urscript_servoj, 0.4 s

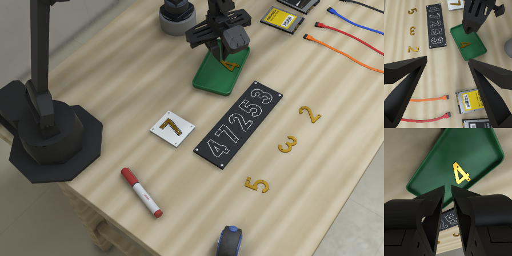R joints 72 19 97 -6 61 98, 210 -65 856, 10 1 -100, 39 92 5, 10. L joints 48 -2 112 39 43 108, 283 90 975, 1 -66 -75, -99 9 -10, 66. Camera 705 -654 1645, -42 40 -81, 74 67 -5
servoj([1.2579, 0.3341, 1.6977, -0.0989, 1.0706, 1.7023]) # right
rq_move(216) # right
servoj([0.8384, -0.0385, 1.9584, 0.6842, 0.7565, 1.8818]) # left
rq_move(0) # left

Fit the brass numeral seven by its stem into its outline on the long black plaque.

servoj([1.0303, 0.0641, 2.0707, -0.1019, 0.9771, 1.3796]) # right
